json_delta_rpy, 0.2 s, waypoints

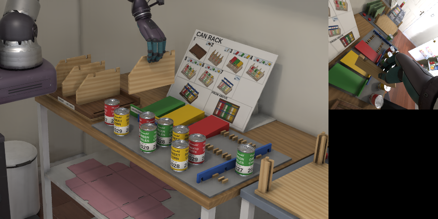R 513 -101 1073, -1 9 -100, 6 -99 -9, 3, tips 15 38 125, 21 56 124, 4 56 123, -13 55 122, -27 67 109. Base. Camera -618 -1531 1662, 59 71 -39, 78 -63 4

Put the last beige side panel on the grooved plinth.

{"arm": {"position": {"x": -23.5, "y": 60.7, "z": 0.5}, "rotation": {"roll": 0.0, "pitch": 0.0, "yaw": 0.4}, "grip": 0.00, "thumb": {"thumb_x": 0.2, "thumb_y": 17.6, "thumb_z": -6.1}, "index": {"index_x": -0.7, "index_y": -9.0, "index_z": -3.7}, "middle": {"middle_x": 0.3, "middle_y": -7.0, "middle_z": -3.6}, "ring": {"ring_x": 0.1, "ring_y": -1.3, "ring_z": -0.5}, "little": {"little_x": -0.6, "little_y": 0.4, "little_z": 0.0}}, "base": {"forward": -0.1, "left": 0.1, "turn_left": 0.0}}
